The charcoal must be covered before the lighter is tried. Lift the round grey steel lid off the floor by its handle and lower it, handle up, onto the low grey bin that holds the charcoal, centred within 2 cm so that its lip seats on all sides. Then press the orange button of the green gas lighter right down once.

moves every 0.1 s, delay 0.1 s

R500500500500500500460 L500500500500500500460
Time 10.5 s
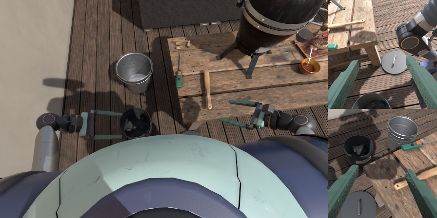C569 R568651305433561542548493587080e589601212 L458652289585552510506510401080e424612214

R501503498502496499460 L499499502500498500500
R502508496505490497460 L497497506499495501500
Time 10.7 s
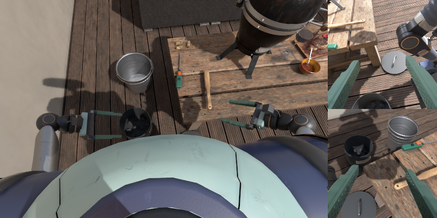C569 R568651305433561542548493588075e589601212 L458652289585552510506510401073e424612214

R504514494508484494460 L496496508498494502500
R505520491511478492500 L495496508498493502500
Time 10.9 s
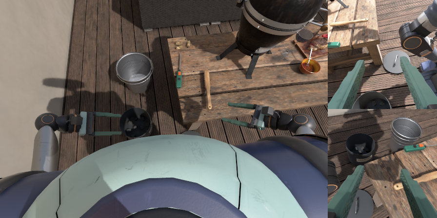C569 R568654304430562537536485592052e591601215 L457651291583553514511509401051e425612214

R506524489513473491500 L495496508498493502500
R507525488514470491500 L496497508498493502500
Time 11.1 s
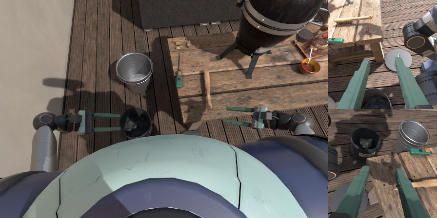C569 R570659301428563529516474595034e594601218 L456650293582555518517507402040e425612213

R507526488515470490500 L496497509498493501500
R507527488516469489500 L495496509498492501500
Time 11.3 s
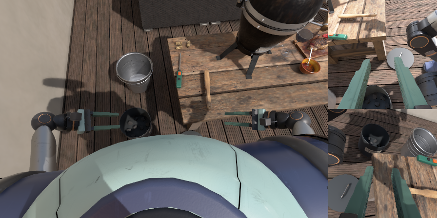C569 R571664299427566519492464593030e597601223 L455650295580556521522506403040e426612213

R507526488516469489500 L495496509498492502500
R507526489515470490500 L496496508498493502500
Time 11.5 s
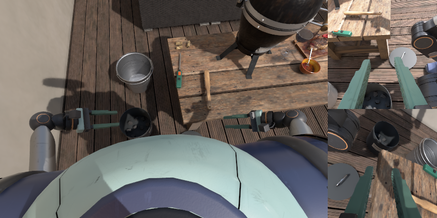C569 R573670296429570511468455583030e599601226 L454649297578557525527505404040e427612213

R506527489515470490500 L495496508498493502500
R505527490515469489500 L495496508499493502500
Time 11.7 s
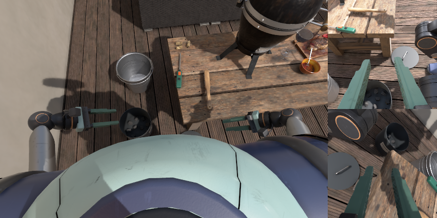C569 R574674295431573505453451573030e600601228 L453648298577558527531504405040e427612213

R504527491515469489500 L495496508499493502500
R504527492516469490500 L495496508498493501500
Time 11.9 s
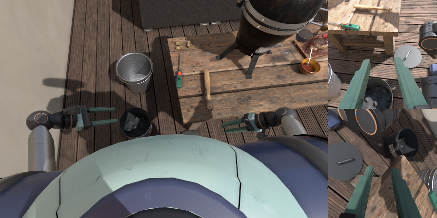C569 R575682292439579496430448549030e601601232 L452647300573560532537503407040e428612213

R503527492516469490500 L495496509498493501500
R502527493515470490500 L495496509498493502500
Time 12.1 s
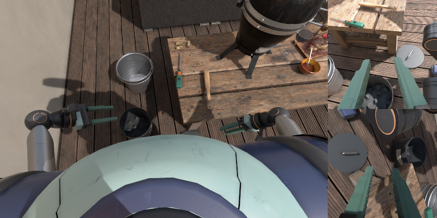C569 R575686291444583493420448531030e601601233 L451647301572561534541502409040e428612213

R501526494515470490500 L495496508498493502500
R500527495515470490500 L495496508498493502500
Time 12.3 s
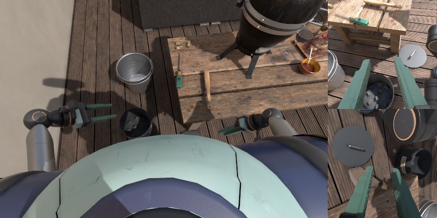C569 R576694289454589491411454499030e600602235 L450645304568563537547501412040e429613213

R498526496515470490500 L495497508498493502500
R497526496516470490500 L495496508499493502500
